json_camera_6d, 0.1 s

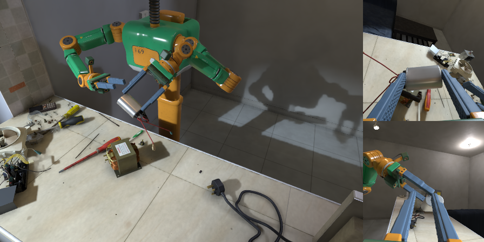R -220 -127 804, 73 17 -66, -65 47 -60, 30. L -148 -70 750, -68 72 -14, -73 -68 6, 70. Camera 681, 5 -78 -63
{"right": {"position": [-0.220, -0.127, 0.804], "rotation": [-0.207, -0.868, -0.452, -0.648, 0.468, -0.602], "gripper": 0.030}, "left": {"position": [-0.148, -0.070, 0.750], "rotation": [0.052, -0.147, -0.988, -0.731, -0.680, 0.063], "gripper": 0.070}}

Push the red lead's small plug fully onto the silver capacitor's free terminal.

{"right": {"position": [-0.220, -0.128, 0.804], "rotation": [-0.207, -0.868, -0.451, -0.647, 0.467, -0.603], "gripper": 0.030}, "left": {"position": [-0.160, -0.044, 0.760], "rotation": [-0.020, -0.225, -0.974, -0.817, -0.558, 0.146], "gripper": 0.060}}
